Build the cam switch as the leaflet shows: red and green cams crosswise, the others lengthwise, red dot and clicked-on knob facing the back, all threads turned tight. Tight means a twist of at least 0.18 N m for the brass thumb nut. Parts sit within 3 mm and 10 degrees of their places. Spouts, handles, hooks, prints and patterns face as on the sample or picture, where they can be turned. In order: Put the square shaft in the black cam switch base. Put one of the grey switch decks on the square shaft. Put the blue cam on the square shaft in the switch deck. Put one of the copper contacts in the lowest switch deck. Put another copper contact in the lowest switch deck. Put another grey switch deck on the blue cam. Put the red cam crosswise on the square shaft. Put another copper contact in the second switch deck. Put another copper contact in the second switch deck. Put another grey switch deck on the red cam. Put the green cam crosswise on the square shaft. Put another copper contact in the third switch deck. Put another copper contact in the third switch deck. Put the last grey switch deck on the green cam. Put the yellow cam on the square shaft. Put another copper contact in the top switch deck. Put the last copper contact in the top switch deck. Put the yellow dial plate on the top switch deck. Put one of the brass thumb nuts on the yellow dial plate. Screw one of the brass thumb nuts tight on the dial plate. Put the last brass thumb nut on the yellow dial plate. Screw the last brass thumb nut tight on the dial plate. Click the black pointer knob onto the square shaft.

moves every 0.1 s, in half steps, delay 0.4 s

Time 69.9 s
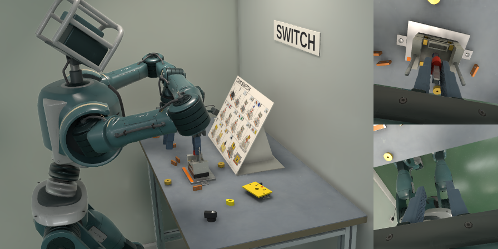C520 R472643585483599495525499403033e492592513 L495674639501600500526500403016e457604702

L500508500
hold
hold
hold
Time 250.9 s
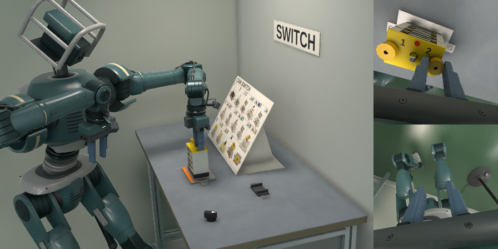C520 R419643568486598509442499418033e377591507 L497664629500600499527499404024e494615704

L500500500500610500500
L500500500500604500500
L500500500500592500500e501494498
L500500500500566500500
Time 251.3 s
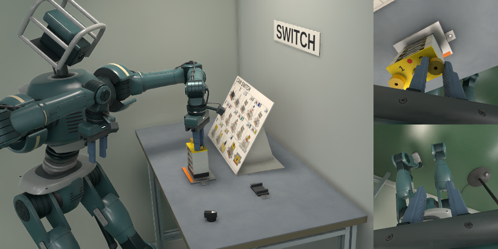C520 R419643568486598509442499418033e377592507 L497664629500600499450500414024e494615704

L500500500500532500500
hold
hold
L500500500499500498510
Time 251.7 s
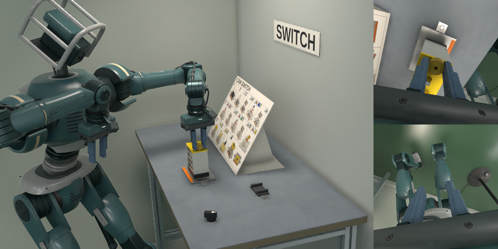C520 R419643568486599509442499419033e377591507 L497664629500600499406500466024e494615704

L500500500499500498508
L500500500500500500500
hold
L500500500500496500500
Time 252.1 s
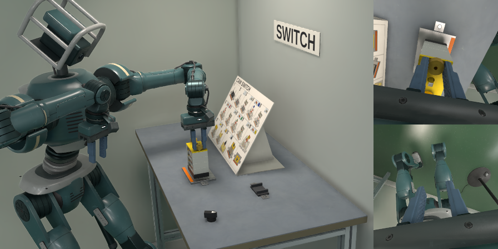C520 R419643568486598509442499419033e377591507 L497664629500600499404500474024e494615704

L500500500500470500500
L500500500500438500500
L500500500500410500500
L500500500500396500500
